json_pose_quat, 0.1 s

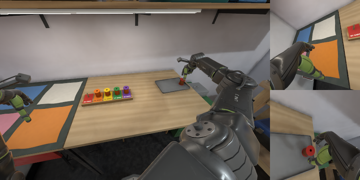R 359 -810 905, 0 0 -100, 53 -85 0, 62, tips 15 9 124, 24 86 126, 6 85 126, -10 41 66, -22 39 60. L 573 139 1009, 0 0 -100, -100 0 0, 96, tips 15 12 123, 21 -106 124, 4 -106 125, -13 -107 122, -28 -104 102. Base. Head -39 40. Camera 88 -57 1335, 59 -48 -65, -63 -78 0
{"right": {"position": [0.359, -0.810, 0.905], "rotation": [0.001, 0.961, 0.275, -0.002], "gripper": 0.062, "thumb": [0.015, 0.009, 0.124], "index": [0.024, 0.086, 0.126], "middle": [0.006, 0.085, 0.126], "ring": [-0.010, 0.041, 0.066], "little": [-0.022, 0.039, 0.060]}, "left": {"position": [0.573, 0.139, 1.009], "rotation": [0.000, 0.707, -0.707, -0.001], "gripper": 0.096, "thumb": [0.015, 0.012, 0.123], "index": [0.021, -0.106, 0.124], "middle": [0.004, -0.106, 0.125], "ring": [-0.013, -0.107, 0.122], "little": [-0.028, -0.104, 0.102]}, "base": [0.000, 0.000, 0.000], "head": [-0.681, 0.700]}

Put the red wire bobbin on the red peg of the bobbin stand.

{"right": {"position": [0.358, -0.813, 0.889], "rotation": [0.003, 0.961, 0.275, 0.000], "middle": [0.006, 0.086, 0.126], "ring": [-0.010, 0.041, 0.065], "little": [-0.021, 0.039, 0.059]}}
